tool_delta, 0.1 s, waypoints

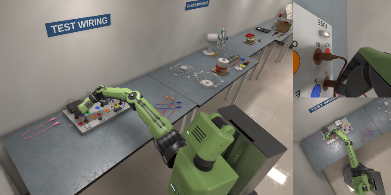R -379 890 942, -74 66 14, -24 -6 -97, 0, tips 14 38 124, 16 55 125, 7 43 66, -10 41 60. Base. Camera 957, 5 61 79, 100 -9 0

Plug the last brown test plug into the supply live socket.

R501500500501500501516t502486500i499514500m500500504r500499506 B500500500
